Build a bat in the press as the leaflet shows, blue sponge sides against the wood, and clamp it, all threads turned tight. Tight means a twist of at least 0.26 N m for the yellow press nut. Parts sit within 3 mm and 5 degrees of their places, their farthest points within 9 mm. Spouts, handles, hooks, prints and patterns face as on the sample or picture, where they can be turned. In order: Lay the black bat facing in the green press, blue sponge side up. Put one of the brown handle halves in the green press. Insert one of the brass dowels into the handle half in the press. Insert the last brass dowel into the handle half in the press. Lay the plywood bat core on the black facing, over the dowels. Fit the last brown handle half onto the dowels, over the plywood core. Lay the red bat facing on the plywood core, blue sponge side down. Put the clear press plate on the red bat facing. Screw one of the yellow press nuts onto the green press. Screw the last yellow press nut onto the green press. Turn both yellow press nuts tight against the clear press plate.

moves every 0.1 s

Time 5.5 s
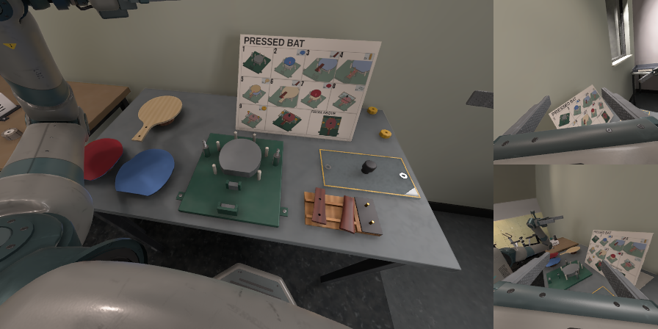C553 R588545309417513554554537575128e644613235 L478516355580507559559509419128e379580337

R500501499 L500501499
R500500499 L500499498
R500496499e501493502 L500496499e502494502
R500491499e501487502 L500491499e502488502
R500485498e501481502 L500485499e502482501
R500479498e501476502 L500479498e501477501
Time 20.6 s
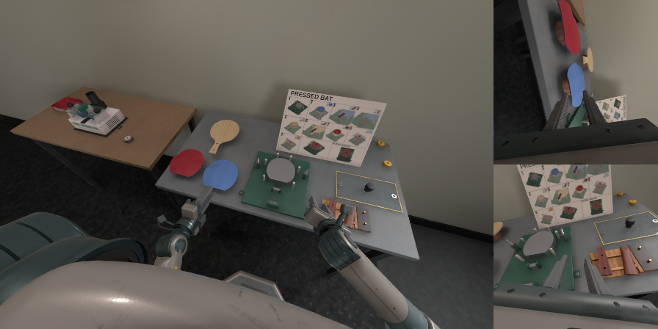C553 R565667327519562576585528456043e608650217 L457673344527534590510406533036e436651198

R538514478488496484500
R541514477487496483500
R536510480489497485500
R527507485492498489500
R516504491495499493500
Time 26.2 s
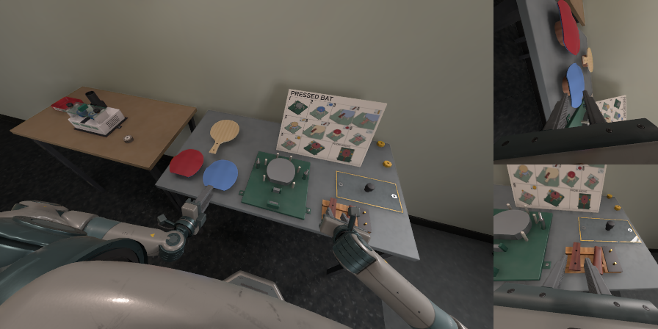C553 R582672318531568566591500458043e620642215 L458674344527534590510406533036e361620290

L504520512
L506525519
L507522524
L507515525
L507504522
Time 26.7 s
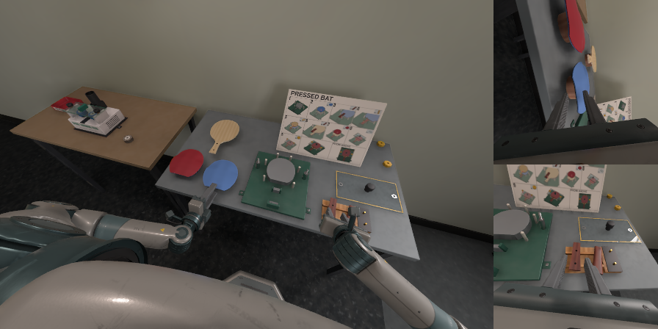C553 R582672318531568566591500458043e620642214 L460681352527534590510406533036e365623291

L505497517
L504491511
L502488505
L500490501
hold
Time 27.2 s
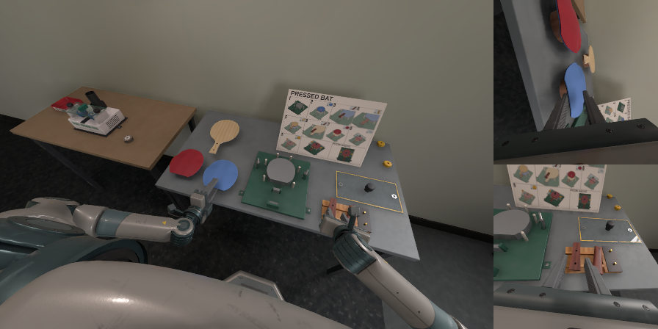C553 R581672318531568566591500458043e620642214 L461678356527534590510406533036e365623294

L500498499
hold
L500500499500500500464
Le500497504
L500501499
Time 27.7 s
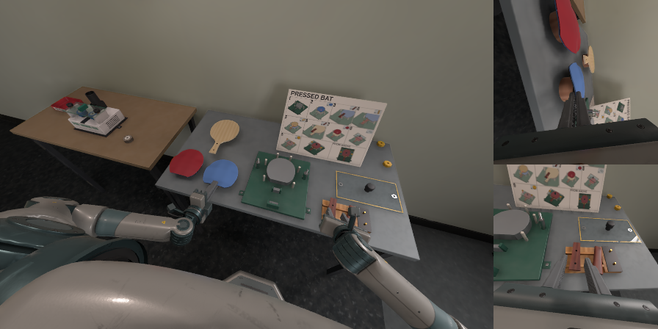C553 R582672318531568566591500458043e620642214 L461678356527534590510406533004e365622294

hold
hold
hold
L501494501
L501486503
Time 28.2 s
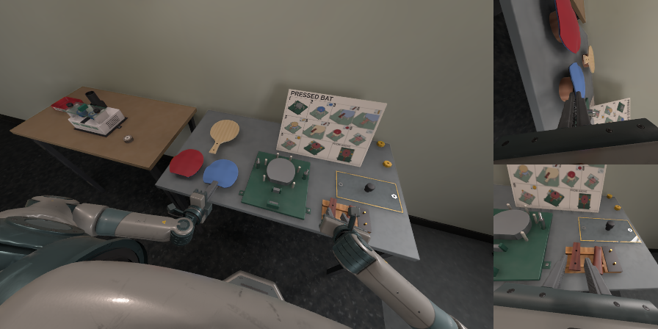C553 R582672318531568566591500458043e620642214 L461677356527534590510406533003e365622294

L502470507
L503456510
L504443513e492476517
L505436514e492474520
L508438514e496477521
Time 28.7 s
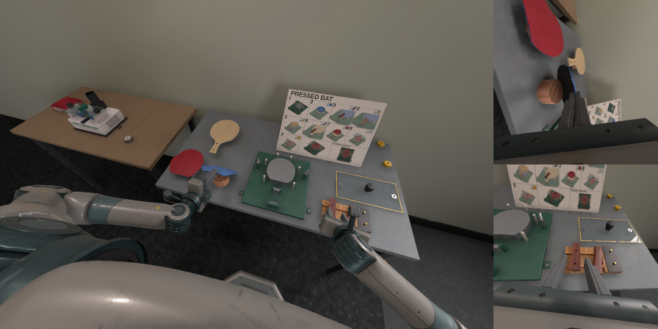C553 R582672318531568566591500458043e620642214 L462658361527535590510406533003e363615299

L511445513e502485521
L519458511e511497520
L526471509e520508521
L534482507e530518521
L540490505e537525521
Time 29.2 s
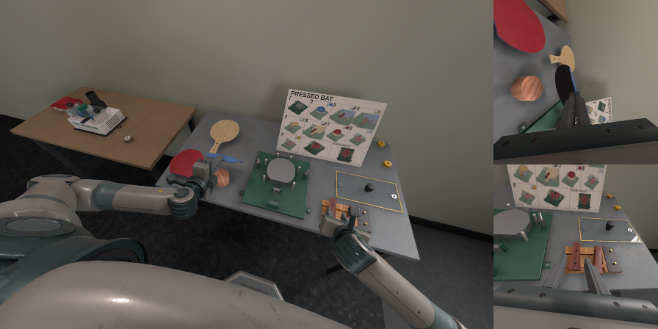C553 R582672318531568566591500458043e620642214 L471644365527535590510406533003e367614307

L550495505e549532523
L560498505e561535526
L568499506e571536527
L573499506e577533526
L575500506e579529523
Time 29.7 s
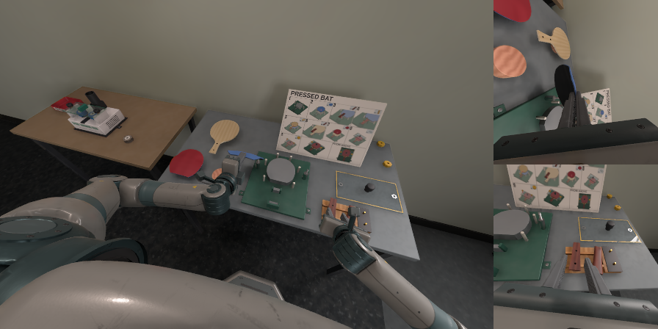C553 R581672318531568566591500458043e620642214 L495643368527534590510406533004e390628316

L575500506e579524521
L575500506e579519518
L574500506e577514515
L571499506e573509512
L564500505e566505509
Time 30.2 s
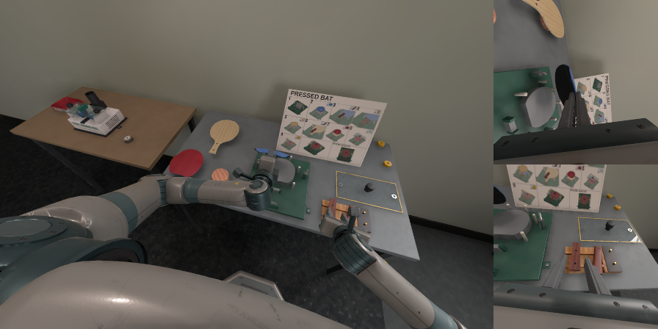C553 R581672318531568566591500458043e620642214 L524643371527535590510406533003e421636322

L550499504e551502507
L535500502e536500505
R499500499 L519500501
L508500500
hold
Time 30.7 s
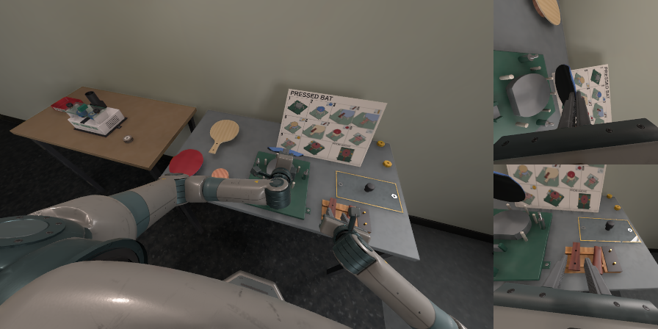C553 R581672317531568566591500458043e619642214 L536643372527535590510406533003e435637323

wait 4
L498500499
hold
hold
R501504503 L498506500
R503509507500499500500 L498513499
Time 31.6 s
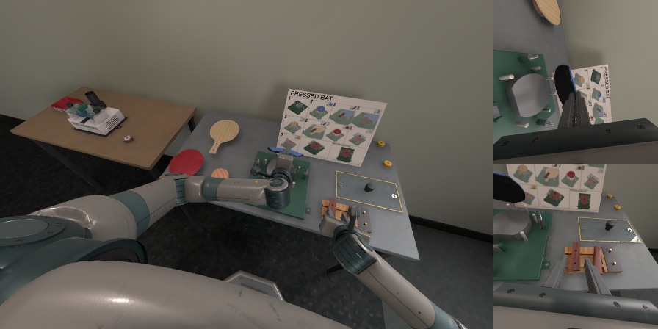C553 R581672318531568566591500458043e620642214 L536643372527535590510406533003e435637323

R508518516501498500500 L497523498
R511526523501497500500 L496529495
R512529526 L495533490499500500500
R511527525 L494534485498500500500
R508521520 L494533481497500500500
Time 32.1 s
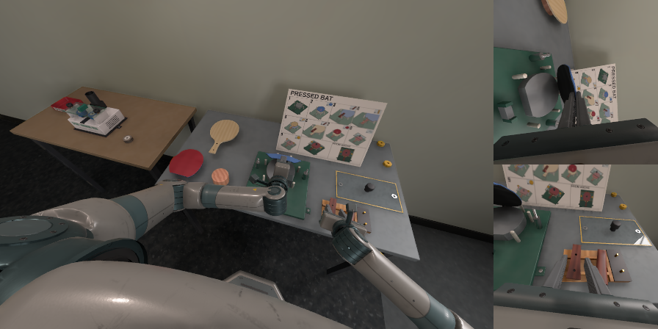C553 R585681326529568567592500460043e621641216 L534653369527535590510406534003e433641319

R506516515 L493534480496500501500e494509488
L494535482496500501500e495507489
R501505504 L494536484495500501500e496507490
L496538487495500501500e497507490
R499501500500500500460 L496538490495500502500
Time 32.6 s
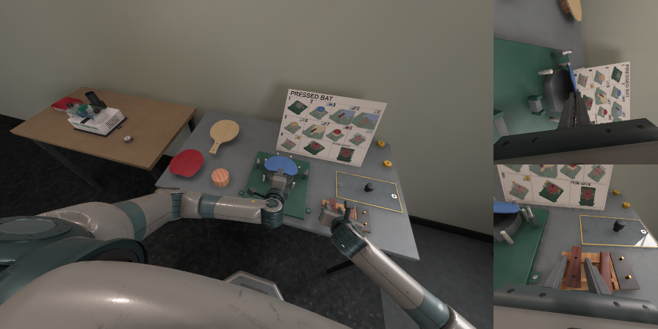C553 R587685330529568568592500460043e620641218 L533667363527541587511409539003e430644314

R499500499500500500460 L497533493495500502500
R499500499500500500460 L498526496
L498516499
hold
L498503500
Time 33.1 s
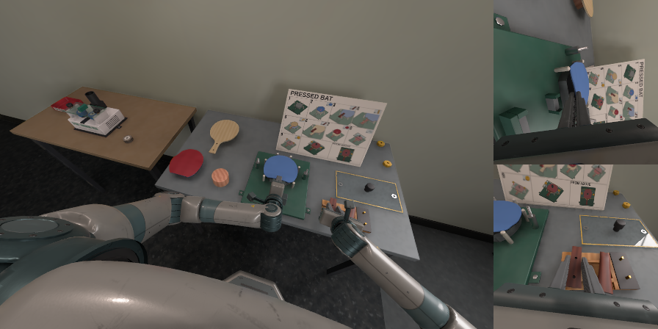C553 R587685330529568568592500460027e620641218 L532677361526545585513411543003e430646311

R499501500
hold
hold
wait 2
L498501500500500500510
L498501500500500500509
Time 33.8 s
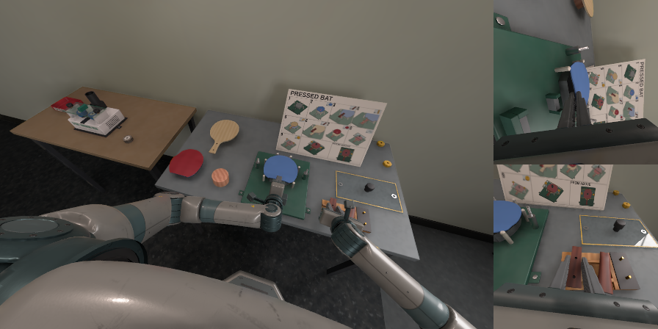C553 R587685330529568568592500460027e620641218 L532677361526545585513411543014e430646311

hold
hold
L498498497
L497496492
L495492485
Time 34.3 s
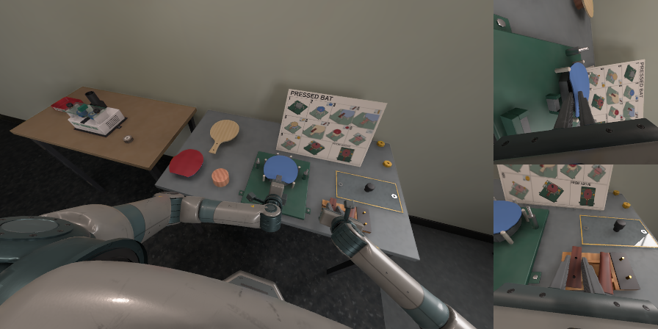C553 R587685330529568568592500460027e620641218 L532676361526545585513411543012e430646311

L493488479
R499497499 L493480479
R499491499 L494471484e501497504
R496483500 L495466491e503494510
R490476502500499499500 L495465497500500501500
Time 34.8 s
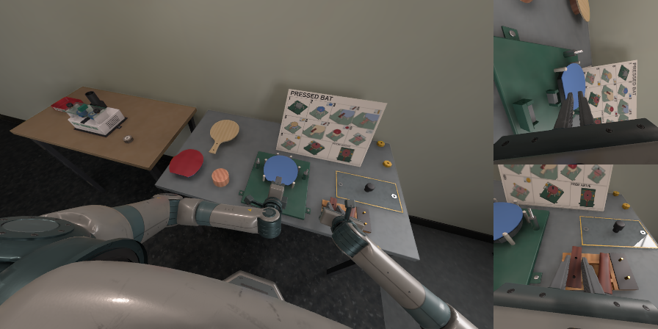C553 R587683330529568568592501460027e621641219 L530668354527545585513411543012e429647310

R478475506 L489470504501502505537
R461477510500498499500e476515528 L481477511501506509500
R445483514500497500500e463522534 L470485519502509514500
R435490517500497500500e454526537 L462493524503512517500
R429495518500496500500e449526539 L457500527503513520500
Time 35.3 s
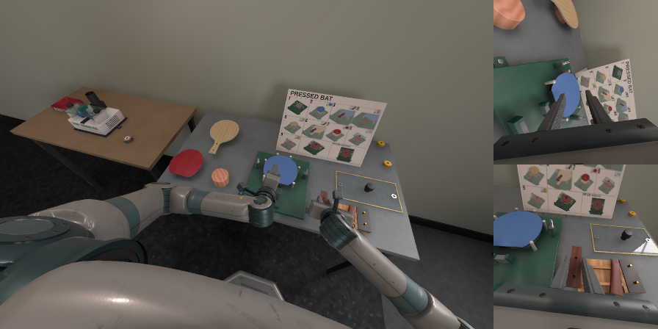C553 R572675334527568568593500463027e612647228 L522659359527547584528413540049e421640318

R427499518500496500500 L455503529504514521500
R427501518500496500500 L455504529503514522500
R427501519501496500500 L455505529503515522500
R429502518501496500500 L455505528503515522500
R434501517501496500500 L455505529503515522500e453453515
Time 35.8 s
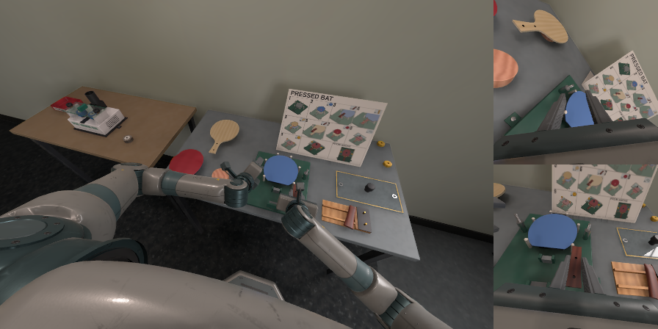C553 R545675342524567570595500468027e591655242 L505660370529551581559424527049e402624326

R444501514 L455505529503514521500e456453512
R458501510500497501500 L455505529503514521500e459453510
R474501506 L455506528503514522500
R487501502 L455506528503514522500
L455505528503514522500
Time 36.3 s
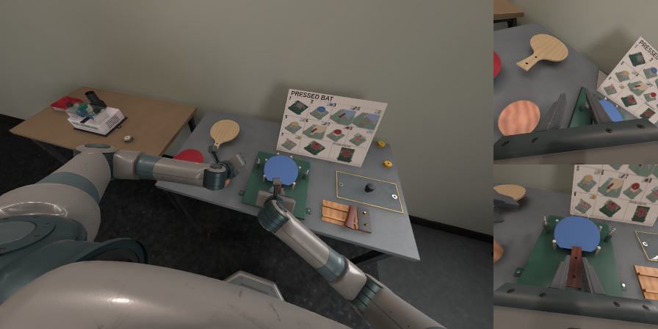C553 R529675346521568571596500471027e579656249 L488662382529556577582444510049e386607329

R499500499500500500500 L455505529503515522500
L455505529504515522500
L454505529504515522500
L454505528503514522500
R501501499 L455504529503514522500
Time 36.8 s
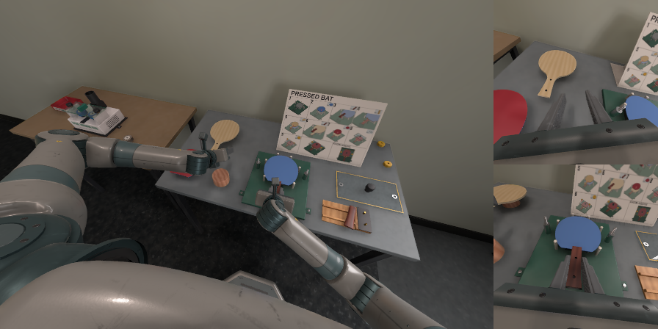C553 R528675346521568571596500471027e578656250 L470664394527561575595471490049e375594328

L457504528503514521500
L459504526503513520500e486472499
L465503521503511516500e489476499
L474503516502508512500e493482500
L483502510501505508500
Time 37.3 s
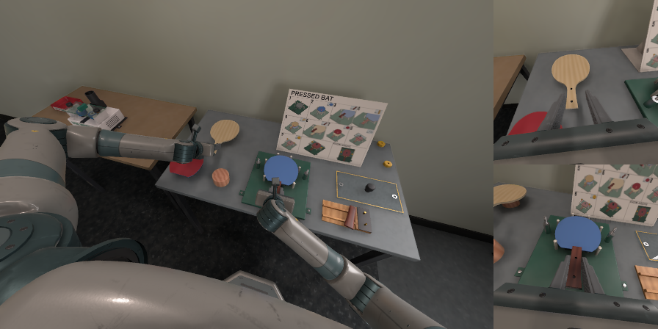C553 R528675346521568571596500471027e578656250 L455666404523564573596496473049e369584327

hold
hold
hold
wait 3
L502500498
R502501498 L503499498
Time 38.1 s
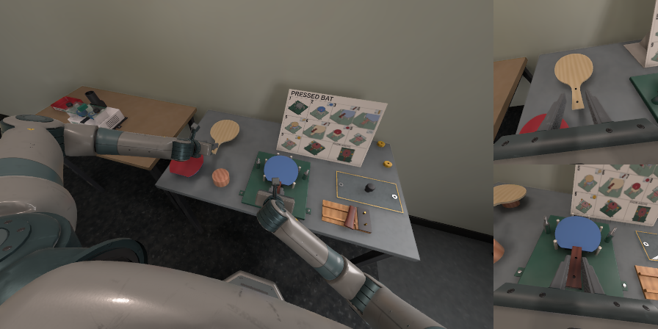C553 R528675346521568571596500471027e578657249 L453666405522565573596499471049e369583327

hold
hold
hold
hold
R500504499
R500507499
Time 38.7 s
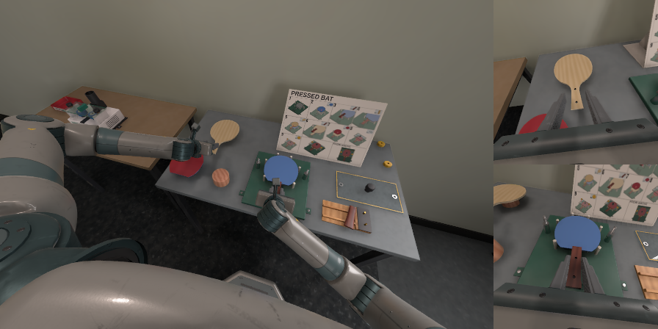C553 R529675346521568571596500471027e579657249 L453666405522565573596499471049e369583327

R500510499
R501510499
R501510499
R501509499500500500500
R501507499
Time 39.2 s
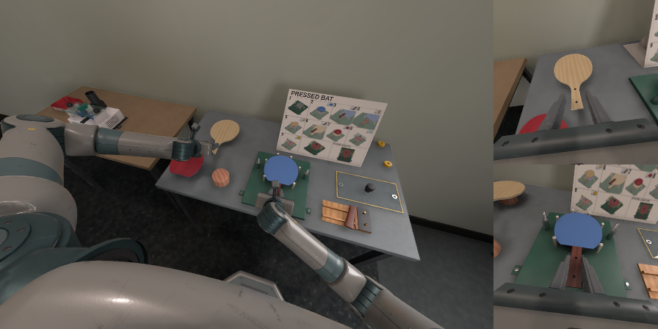C553 R528679346521568570596500471027e579657248 L453666405522565573596499471049e369583327

hold
hold
hold
R500501499500500500514
hold
hold
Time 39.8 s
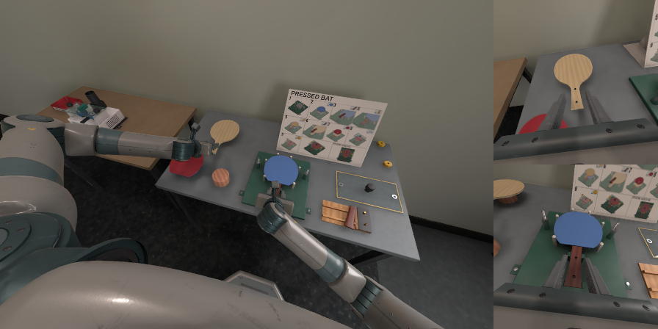C553 R528680346521568570596500471041e579657248 L453666405522565573596499471049e369583327

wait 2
R501501499
R501498499
R501492499
R502484498
R504476497
R513474493500502500500
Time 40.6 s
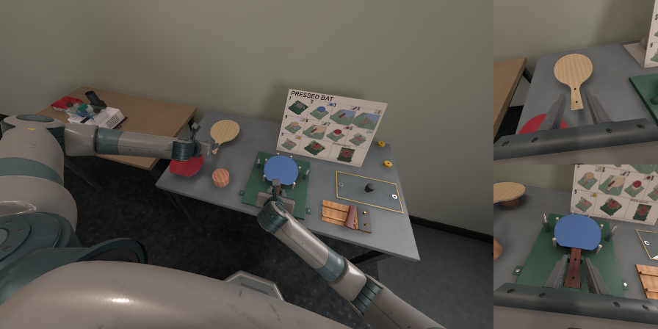C553 R529676346521568570596500471041e579656249 L453666405522565573596499471049e369583327

R525477486500503500500e513498496
R540484477500504500500e524499484
R552492470500505500500
R561497466500506500481
R565500464500507500500
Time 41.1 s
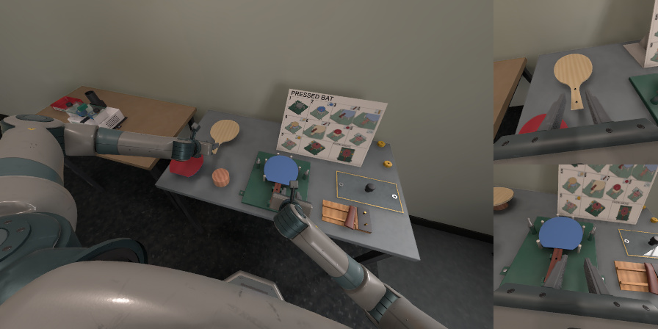C553 R543669337525568569594500466041e589656242 L453666405523565573596499471049e369583327

R566502463500507500500
R566503463500507500500
R566503463500507499500
R566503463500507499500
R566503463500507499500e547474453
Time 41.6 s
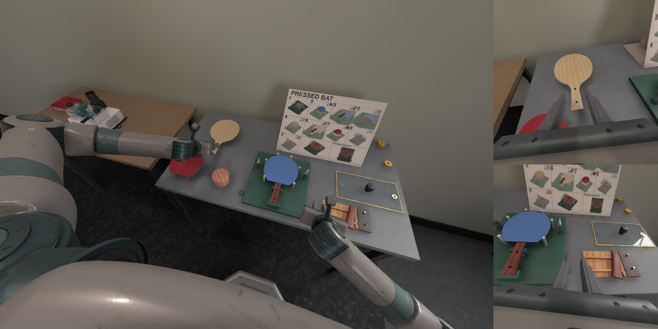C553 R569670323531568566591500458022e609649225 L453666405523565573596499471049e369583327

R566503463500507500500e546469451
R566503463500507500500
R566503463500507500500
R563503464500507500500
R559503466500506500500
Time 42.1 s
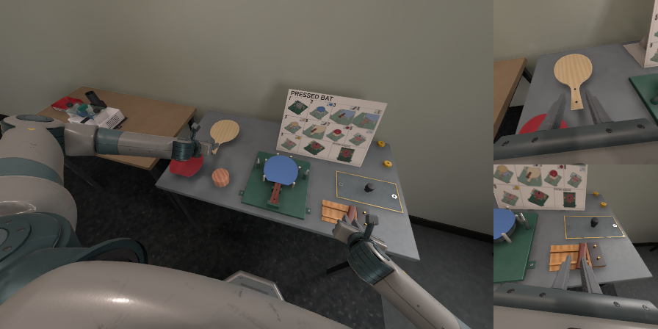C553 R594671309537568563586500450022e627635205 L453666405522565573596499471049e368583328

R549502471500505500500
R537501479500504500500
R523501486 L500501499
R512501493
hold
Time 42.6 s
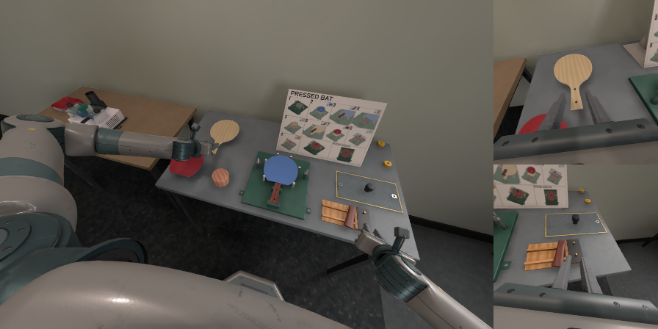C553 R609671301540568561584500445022e637623195 L453666405522565573596499471049e368583328

hold
hold
R502505502
R505510507
R511519515500500499500
R515526522
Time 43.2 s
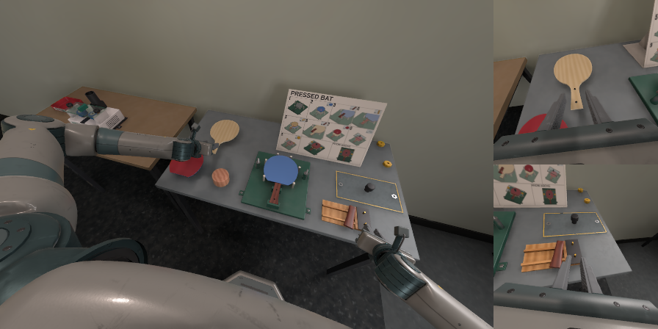C553 R610674303540568561584500445022e636623196 L453666405522565573596499471049e369583328

R517528525
R516526524
R512522519
R509517513
R505511507
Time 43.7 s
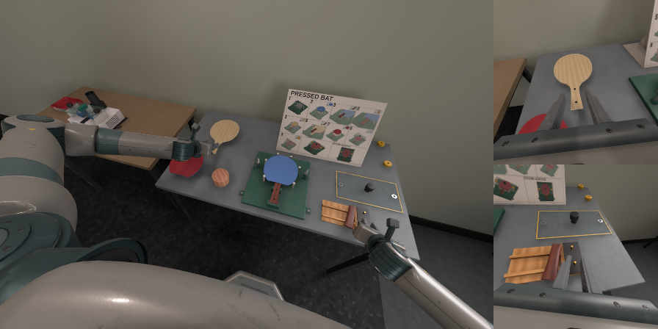C553 R616683312541568561584499445022e635626200 L453666405522565573596499471049e368583328

hold
hold
R500501500
R500500500500500500478
hold
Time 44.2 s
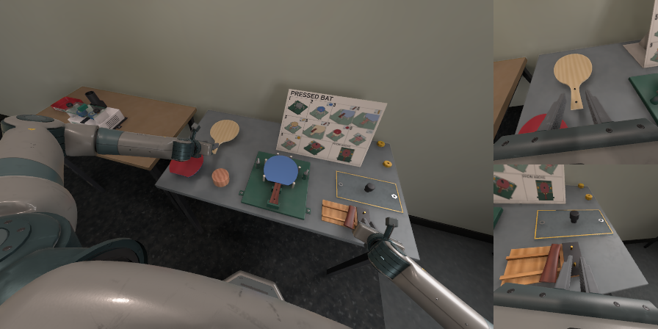C553 R617684313540568561584500445006e634627201 L453666405522565573596499471049e368583328

hold
hold
hold
hold
R500494499
R499487499
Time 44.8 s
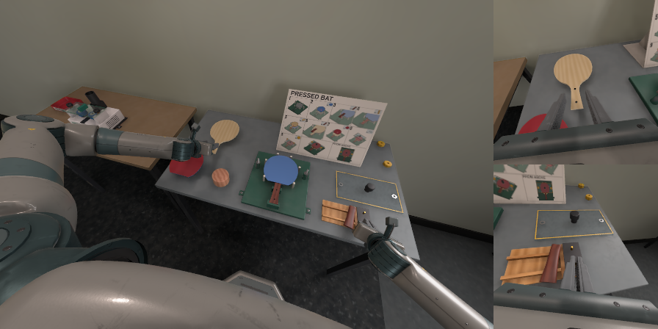C553 R617684313540568561584500445005e635627201 L453666405522565573596499471049e368583328

R495478502500498500500
R487472505500496500500
R472472513500492500500
R457476520500488500500
R443484528500485500500e486520531
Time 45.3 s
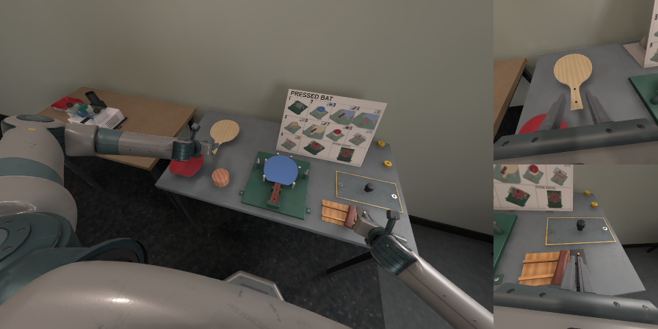C553 R610674316536568564587499451005e636626205 L453666405522565573596499471049e368583328

R435491532500482500500e481525535
R430497534500481500500
R428499534500480500500
R428500534500480501500
R427500533500479501500
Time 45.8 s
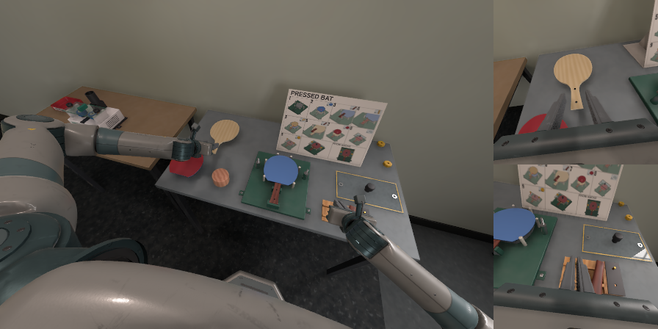C553 R584672330520568570596499474005e627636220 L453666405522565573596499471049e368583327

R428501533500480501500
R428501533500480500500e474514546
R428501533500480500500e473512547
R429500532500480500500e473509547
R434500529500481501500
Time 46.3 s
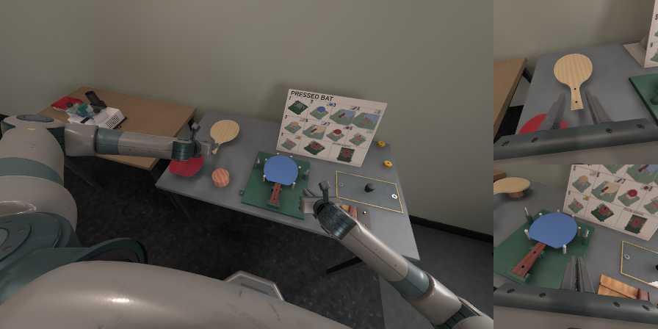C553 R555672343501569573600499500005e617642237 L453666405522565573596499471049e369583327

R442500525500483501500
R455500519501487501500
R469500513501491501500
R483501506
hold
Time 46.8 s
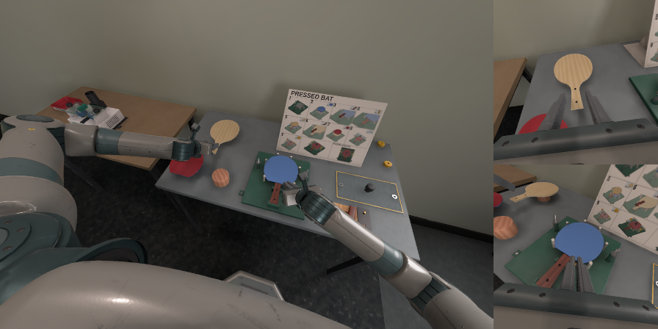C553 R538672351488568572598499517005e611642249 L453666405522565573596499471049e369583327

R498501500500499500500
hold
hold
hold
R496501498
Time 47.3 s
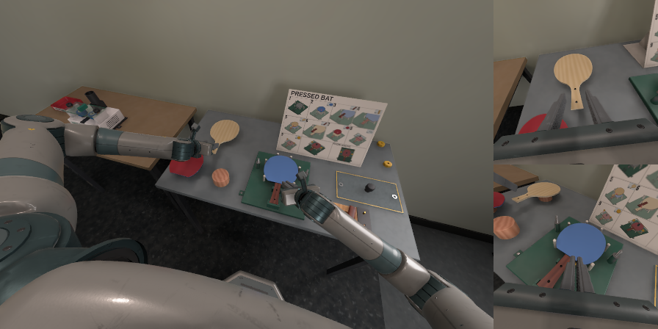C553 R537672351487568572598499518005e611642249 L453666405522565573596499471049e369583327

R491501497
R482503495
R476505494
R477507494
R483508495
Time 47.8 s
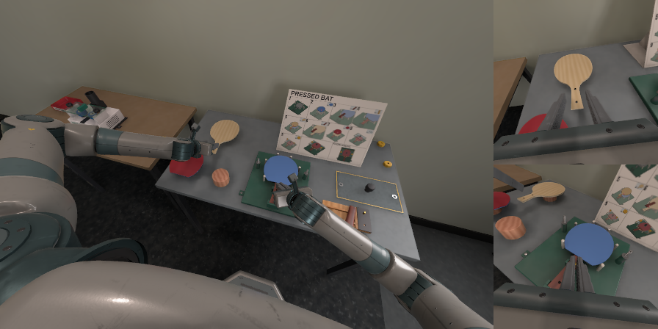C553 R530674350487568572598499518005e606645251 L453666405522565573596499471049e369583327

R491506497500500501500
hold
hold
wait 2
R501501499
R501502499
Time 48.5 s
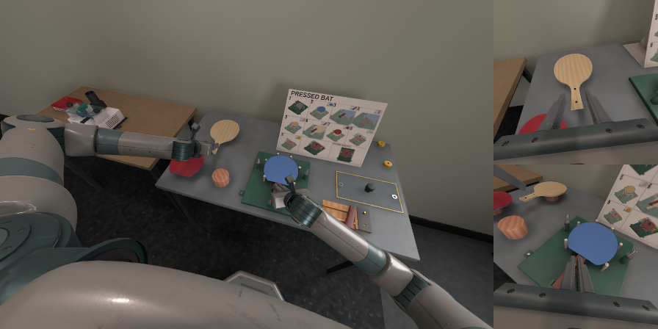C553 R528675350487568572598500518005e604646250 L453666405523565573596499471049e369583327

R501504499e498502499
R501506499
R501508499
R501510499499500500500
R501513498
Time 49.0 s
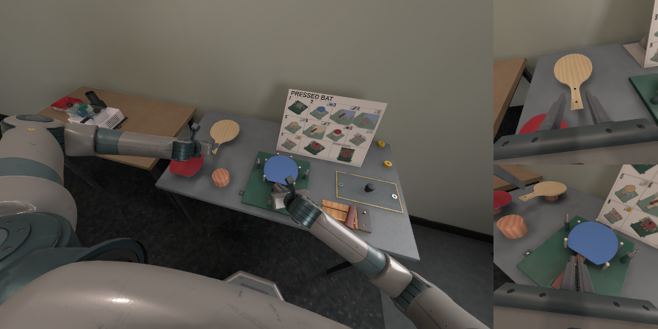C553 R529676350486568572598500518005e603647250 L453666405522565573596499471049e369583328

R501517499497500499500
R501517499
hold
R501510499498500500500
R501506499499500500500
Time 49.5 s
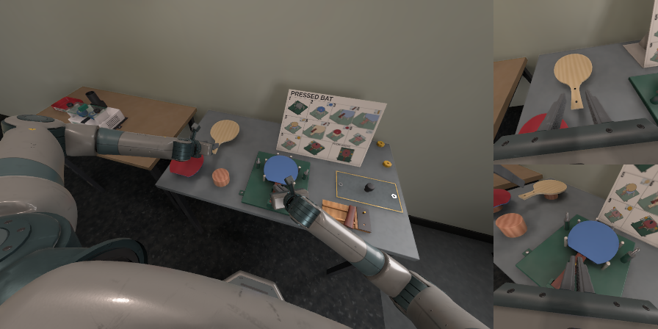C553 R529677351487568572598500519005e603647250 L453666406522565573596499471049e369583328

R501503498
R501501498500500500500
hold
hold
hold
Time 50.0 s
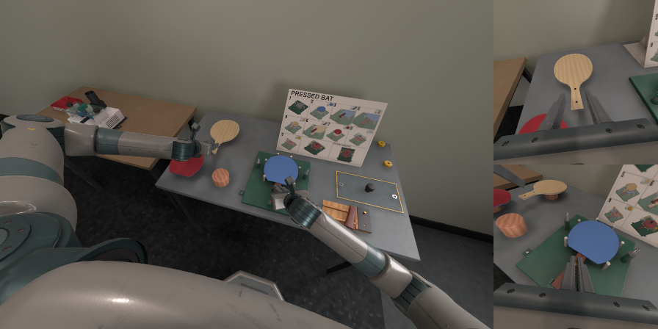C553 R529677350487568572598500519005e604647249 L453666405523565573596499471049e369583327

hold
R500500499
hold
R500500499500500500514
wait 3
R501501499
hold
R501498499
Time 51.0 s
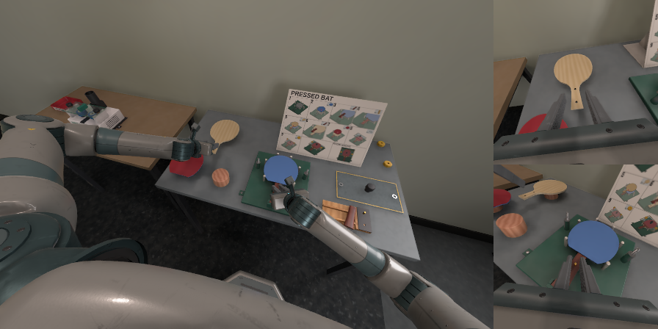C553 R529677350487568572598500519019e603647249 L453666405522565573596499471049e369583327

R501492499
R502484498
R504477498500501500500
R512475494500503500500
R524478490500506500500e510496496
